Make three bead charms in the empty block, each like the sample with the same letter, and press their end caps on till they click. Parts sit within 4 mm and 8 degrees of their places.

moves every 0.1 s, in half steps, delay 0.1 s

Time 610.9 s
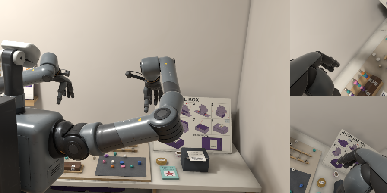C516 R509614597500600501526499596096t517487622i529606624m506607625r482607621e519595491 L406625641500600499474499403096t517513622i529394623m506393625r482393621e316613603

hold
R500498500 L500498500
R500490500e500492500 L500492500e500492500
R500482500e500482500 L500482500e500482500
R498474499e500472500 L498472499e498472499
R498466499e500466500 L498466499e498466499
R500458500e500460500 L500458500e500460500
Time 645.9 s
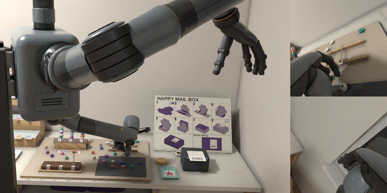C516 R561545472501600500591499541096t517487622i529606623m506607625r482607621e485526397 L479690628500600500549500413014t517475607i526432609m506456575r487460566e410619576

hold
L499512497
L500524496t500498500i500503500
L501526496t500495500i499505500
L501522498
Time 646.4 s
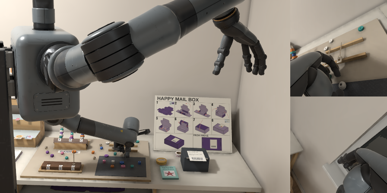C516 R561545472501600500591499541096t517487622i529606623m506607625r482607621e485526397 L479693627500600500549500413013t517474607i526434609m506456575r487460566e411619576

L500512500i499505500
L498504499i499505500
Lt500499500i499505500
Lt500498501i500500499
Lt500497500i500499499
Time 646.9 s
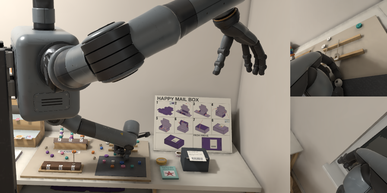C516 R561545472501600500591499541096t517487622i529606623m506607625r482607621e485526397 L479695627500600500549500413005t517470607i525440610m506456575r487460566e412619575

hold
L496496499t500497500
L487474495t500497500
L475454488t500501500
L449448471500504500500t501500499i500503499m500500499r500500499
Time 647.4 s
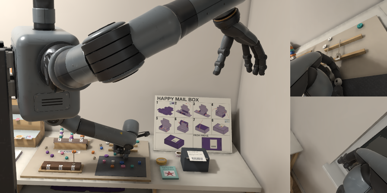C516 R561545472501600500591499541096t517487622i529606623m506607625r482607621e485526397 L478691626500600500549500413003t517467607i525438609m506456575r487460566e407620574

L425450456500510500500t501497498i500505498m500500497r500500497e401498474
L413456449500512500500t501495498i500506498e390490469
L409462447500510500500i500504498m500500497r500500497e393482466
L409468447500508500500t501495498i500504498m500500497r500500497e395474465
L411468448500510500500m500500497r500500497
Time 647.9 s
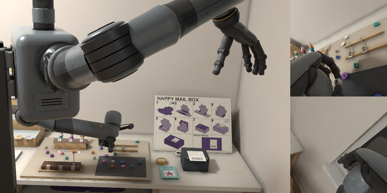C516 R561545472501600500591499541096t517487622i529606623m506607625r482607621e485526397 L456679614500600500542500409002t517467607i525440608m506456571r487460563e379616566

L409468447499510502500m500500497r500500497
L409468447499510502500m500500497r500500497
L408468449500510500500e404434471
L414470451500508500500t501495499i500505499m500500497r500499498e410426478
L432476460500506500500
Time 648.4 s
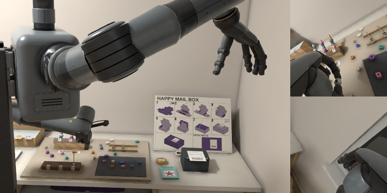C516 R561545472501600500591499541096t517487622i529606623m506607625r482607621e485526397 L432670600500600500533500406001t517466606i525440608m506456567r487460559e352600557

L451482472499506502500
L474490485t501494498m500499498r500499499
hold
hold
hold
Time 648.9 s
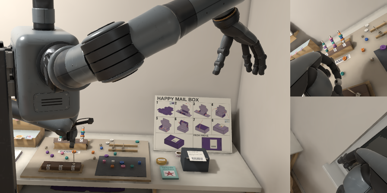C516 R561545472501600500591499541096t517487622i529606623m506607625r482607621e485526397 L423666595500600500530500405002t516466607i525440609m506455564r487458557e346593554

hold
hold
L503510497492500499500
L505520493486500499500
L505522493487500499500
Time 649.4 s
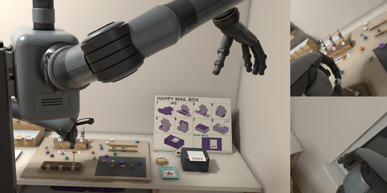C516 R561545472501600500591499541096t517487622i529606623m506607625r482607621e485526397 L423669594500600495530495405002t516466607i525440609m506455564r487458557e347594554

L503518497491500501500
L503518499
L500520500498500499500
L500522500
L500526500
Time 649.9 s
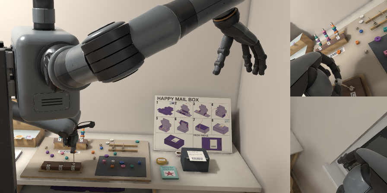C516 R561545472501600500591499541096t517487622i529606623m506607625r482607621e485526397 L424674593500600490530491405002t516466607i525440609m506455564r487458557e348595554

L500540500i500506497r500499499e509510510
L500554500t502496499i500504498
L500554500t501499499i500502499r500500501
L502544501t500501500i500499500r500501501
L500526500t500501500i500499500
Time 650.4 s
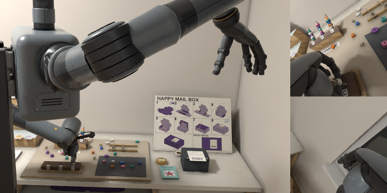C516 R561545472501600500591499541096t517487622i529606623m506607625r482607621e485526397 L424687593500600490530491405003t516467607i525440609m506455564r487458557e352599556

Lt500502500i500498500
Lt500502500i500497500
Lt500504500i501496500
Lm500501502r500500502
Lm500500506r500501505
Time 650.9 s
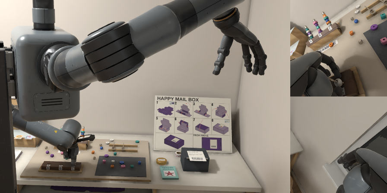C516 R561545472501600500591499541096t517487622i529606623m506607625r482607621e485526397 L424688593500600490530491405009t516471607i526435609m506455564r487458558e352599556

L500494500t501501500m500502507r500501505
L500470500t501501500m500501507r500501506
L499442502t501503500i500498500m500500505r500500505e483482500
L497418503t500506501i500495500m500499504e476474501
L496406511499498502500t500505500r500500502e477474499
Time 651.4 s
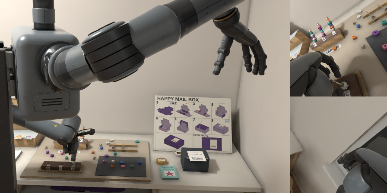C516 R561545472501600500591499541096t517487622i529606623m506607625r482607621e485526397 L424676593501600490530491405013t517474608i526433609m506456573r487459566e349596555

L492418531499490502500e490488498
L490440552502480501500e503504499
L489454567504472501500e517520500
L486460574503466503500e528532505
L483464581501462503500e536538512
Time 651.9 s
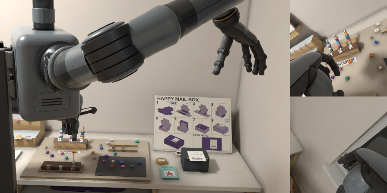C516 R561545472501600500591499541096t517487622i529606623m506607625r482607621e485526397 L421660608501600492549492413018t517477607i526430609m506456575r487460567e350598556

L483466586501462503500e541540521
L485472582503464503500e545538526
L485482576506464502500e548536530
L488500564504462501500e549534528
L490518552503462503500
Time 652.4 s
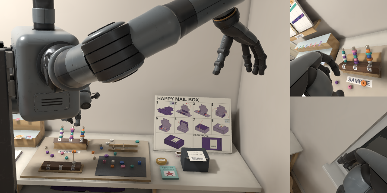C516 R561545472501600500591499541096t517487622i529606623m506607625r482607621e485526397 L417654627502600495574495433018t517477607i526430609m506456575r487460567e360606561

L494540538503464503500
L497560525504464501500
L499578513504462501500
L500590504503462503500e549522502
L501596503503464503500
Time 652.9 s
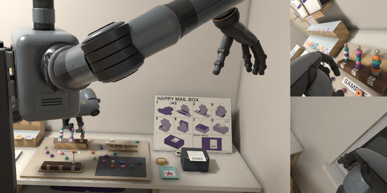C516 R561545472501600500591499541096t517487622i529606623m506607625r482607621e485526397 L416672635501600497594498466018t517477607i526430609m506456575r487460567e376615564

L502594501504466501500e542514512
L501576498504472501500e526508521
L500552500502480501500e519504518
L498526499500488500500
L500508500
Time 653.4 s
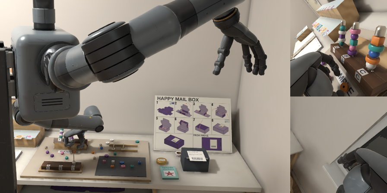C516 R561545472501600500591499541096t517487622i529606623m506607625r482607621e485526397 L416690635500600500599500489018t517477607i526430609m506456575r487460567e384618568

hold
hold
L498510499
L499522497t500498500i500503499
L499526497t500495500i499505499
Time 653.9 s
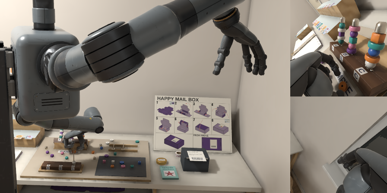C516 R561545472501600500591499541096t517487622i529606623m506607625r482607621e485526397 L415692634500600500599500489017t517477607i526430609m506456575r487460567e385618568

L500522500i499505500
L500512500i500504500
L501504498i500504500
Lt500499500i500505500
Lt500498500i500504500
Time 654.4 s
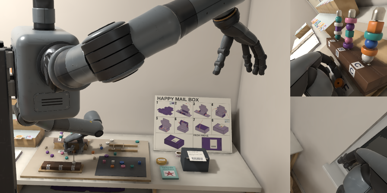C516 R561545472501600500591499541096t517487622i529606623m506607625r482607621e485526397 L415695634500600500599500489009t517472607i525438609m506456575r487460567e386618568

Lt500497500i500505500
Lt500500499i500501499
L501496498t501498498i500502498m500500498r500500498
L503478488t501495497i500504497m500500497r500500497
L503458475500502500500t501495498
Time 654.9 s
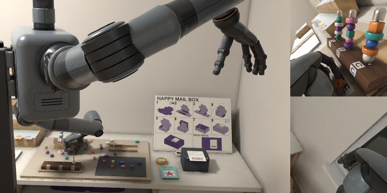C516 R561545472501600500591499541096t517487622i529606623m506607625r482607621e485526397 L416693633500600500599500489007t517471607i525439608m506456573r487460565e385618567

L504458469502516501500t500495499i499506498m500500497r500500497
L504466469502530501500m500500497r500500497e454486480
L504470467500534500500m500500497e450482485
L506470464500536500500m500500497r500500497
L508468458500536500500
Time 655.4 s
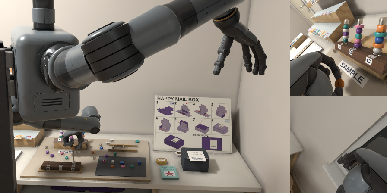C516 R561545472501600500591499541096t517487622i529606623m506607625r482607621e485526397 L417683624500600501593500464006t517470607i525440609m506456568r487460561e374614561

L508464454500536500500m500500497r500499497
L506462451500536500500
L506462451500534500500m500500497r500499498
L508462454500534500500e453470494
L508464454500536500500e452466501
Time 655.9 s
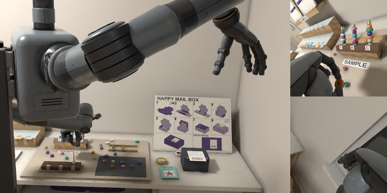C516 R561545472501600500591499541096t517487622i529606623m506607625r482607621e485526397 L420673612500600501576501436006t517470607i525440609m506456564r487458557e361607556

L507466455498536499500m500499499r500499499
L506468457498536499500
L506472462500536500500
L506478464500534500500
L508486464500534500500
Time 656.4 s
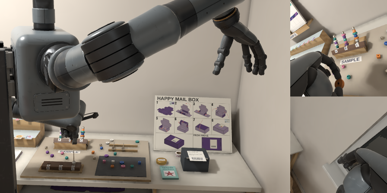C516 R561545472501600500591499541096t517487622i529606623m506607625r482607621e485526397 L421664600500600500550500414007t517470607i525440609m506455563r486457556e349597557

L507494466500534500500e472468521
L503504475500528500500e480474522
L501514487500518500500e489484517
L500512496500510500500e494492509
hold
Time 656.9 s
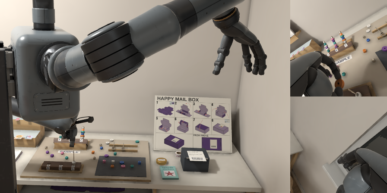C516 R561545472501600500591499541096t517487622i529606623m506607625r482607621e485526397 L423665595500600501530501405007t517470607i525440609m506455563r486457556e345591561

L500500500498500499500
hold
hold
L503514499
L508528497
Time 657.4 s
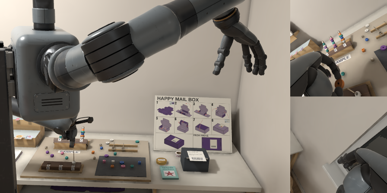C516 R561545472501600500591499541096t517487622i529606623m506607625r482607621e485526397 L423667595500600500530500405007t517470607i525440609m506455563r486457556e345592561

L508528497
L503522499
L500520500
L500524500
L500536500
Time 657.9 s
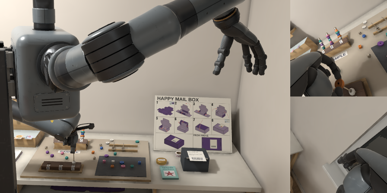C516 R561545472501600500591499541096t517487622i529606623m506607625r482607621e485526397 L424674594500600500530500405007t517470607i525440609m506455563r486457556e348595561

L500548500t502496499i500505497e514514508
L502548501t501499500i500502499
L499540502t500501500i500499500
L500522500t499501500i500498500
Lt499502500i500498500
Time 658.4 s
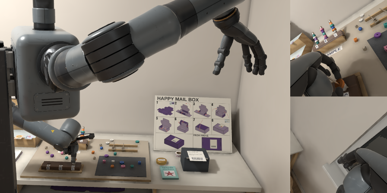C516 R561545472501600500591499541096t517487622i529606623m506607625r482607621e485526397 L424684594500600500530500405008t517472607i525438609m506455563r486457556e351598561

Lt500503500i500497500
Lt500505500i500495500m500500502r500501502
Lt501502500m500501505r500501505
L499496502i500497500m500502507r500501505
L500476500m500501507r500501506
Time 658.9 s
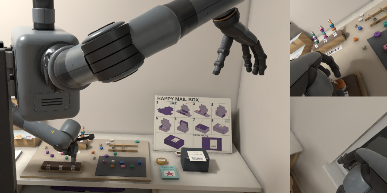C516 R561545472501600500591499541096t517487622i529606623m506607625r482607621e485526397 L424684594500600500530500405014t517475607i526433609m506456568r487459561e351598561

L500452500m500500506r500501505
L499428502r500501504e480478501
L503416510e482478508
L516436536501508503500m500500501r500500501
L529470563503516508500m500500501r500500501
